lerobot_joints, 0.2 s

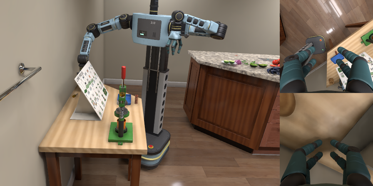R joints 51 64 -89 84 -105 56 142, 413 -386 802, -2 1 -100, 45 90 0, 19, tips 19 -18 131, 19 17 131, -19 18 131, -19 -18 131. L joints 89 85 -67 140 -73 104 46, 303 278 1167, -1 0 -100, 98 -18 -1, 54, tips 18 35 131, 19 -35 131, -19 -36 131, -19 35 131. Torso joints 809. Base. Camera 1665 725 1455, -83 -41 -39, -46 88 6
{"right_j1.pos": 51.3, "right_j2.pos": 63.5, "right_j3.pos": -89.4, "right_j4.pos": 84.3, "right_j5.pos": -104.7, "right_j6.pos": 55.6, "right_j7.pos": 141.6, "right_grip.pos": 17, "right_thumb_x.pos": 18.7, "right_thumb_y.pos": -17.6, "right_thumb_z.pos": 131.1, "right_index_x.pos": 18.6, "right_index_y.pos": 17.5, "right_index_z.pos": 131.0, "right_middle_x.pos": -18.6, "right_middle_y.pos": 17.7, "right_middle_z.pos": 131.0, "right_ring_x.pos": -18.6, "right_ring_y.pos": -17.7, "right_ring_z.pos": 131.0, "left_j1.pos": 88.5, "left_j2.pos": 85.3, "left_j3.pos": -66.8, "left_j4.pos": 139.9, "left_j5.pos": -72.9, "left_j6.pos": 104.2, "left_j7.pos": 46.2, "left_grip.pos": 48, "left_thumb_x.pos": 18.4, "left_thumb_y.pos": 35.2, "left_thumb_z.pos": 131.1, "left_index_x.pos": 18.6, "left_index_y.pos": -35.0, "left_index_z.pos": 131.0, "left_middle_x.pos": -18.6, "left_middle_y.pos": -35.6, "left_middle_z.pos": 130.9, "left_ring_x.pos": -18.6, "left_ring_y.pos": 35.0, "left_ring_z.pos": 131.0, "t1.pos": 808.8, "forward.pos": 0.0, "left.pos": 0.0, "turn_left.pos": 0.0}

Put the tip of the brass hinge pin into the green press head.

{"right_j1.pos": 54.3, "right_j2.pos": 54.2, "right_j3.pos": -88.0, "right_j4.pos": 71.5, "right_j5.pos": -101.0, "right_j6.pos": 59.9, "right_j7.pos": 127.2, "right_grip.pos": 17, "right_thumb_x.pos": 18.7, "right_thumb_y.pos": -17.7, "right_thumb_z.pos": 131.1, "right_index_x.pos": 18.6, "right_index_y.pos": 17.6, "right_index_z.pos": 131.0, "right_middle_x.pos": -18.6, "right_middle_y.pos": 17.9, "right_middle_z.pos": 131.0, "right_ring_x.pos": -18.6, "right_ring_y.pos": -17.8, "right_ring_z.pos": 131.0, "left_j1.pos": 88.5, "left_j2.pos": 85.3, "left_j3.pos": -66.8, "left_j4.pos": 139.9, "left_j5.pos": -72.9, "left_j6.pos": 104.2, "left_j7.pos": 46.2, "left_grip.pos": 48, "left_thumb_x.pos": 18.4, "left_thumb_y.pos": 35.1, "left_thumb_z.pos": 131.1, "left_index_x.pos": 18.6, "left_index_y.pos": -35.0, "left_index_z.pos": 131.1, "left_middle_x.pos": -18.6, "left_middle_y.pos": -35.0, "left_middle_z.pos": 131.1, "left_ring_x.pos": -18.6, "left_ring_y.pos": 34.9, "left_ring_z.pos": 130.8, "t1.pos": 808.8, "forward.pos": 0.0, "left.pos": 0.0, "turn_left.pos": 0.0}
